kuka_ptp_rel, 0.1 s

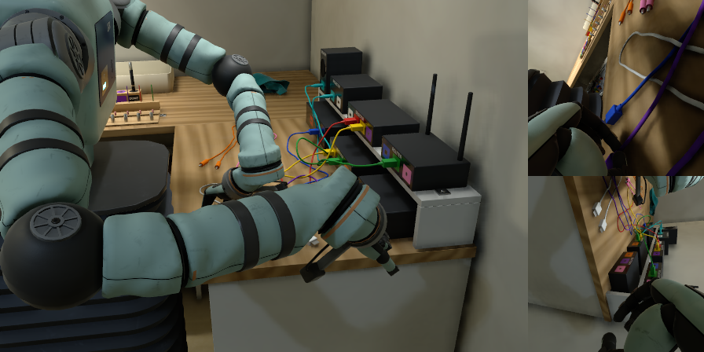R joints 17 69 -18 102 108 -48 -75, 502 -345 120, 61 -6 -79, 10 100 0, 8, tips 14 25 91, 15 54 92, 5 37 63. L joints 71 7 -90 78 146 -126 -108, 256 -13 9, -30 -9 -95, 56 -82 -10, 0, tips 14 -31 90, 16 -44 91, 5 -37 56. Torso joints 264. Base. Camera 252 -894 531, 12 90 -43, 99 -14 -2

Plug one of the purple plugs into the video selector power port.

R: GRIP(8.1)
L: PTP_REL {A1 0.80, A2 0.30, A3 0.11, A4 0.87, A5 0.89, A6 0.03, A7 0.59}
